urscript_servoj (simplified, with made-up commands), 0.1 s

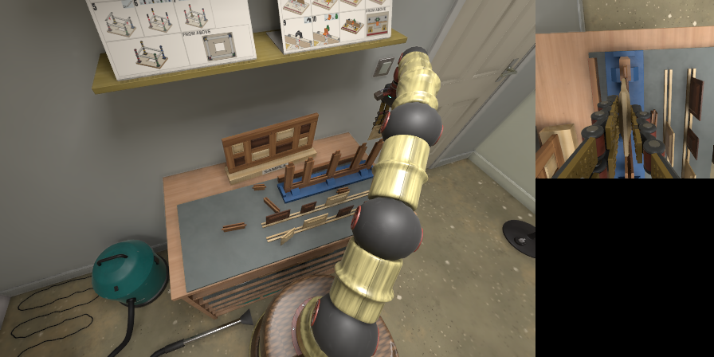R joints 45 43 19 39 0 80 47, 585 -562 314, 0 0 -100, -100 4 0, 13. Torso joints 260. Camera 49 157 945, 57 -22 -79, -36 -93 0
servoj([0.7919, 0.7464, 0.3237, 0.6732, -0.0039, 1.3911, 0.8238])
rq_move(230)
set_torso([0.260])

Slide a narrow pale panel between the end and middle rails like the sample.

servoj([0.7908, 0.7557, 0.3225, 0.6703, -0.0075, 1.3952, 0.8256])
rq_move(242)
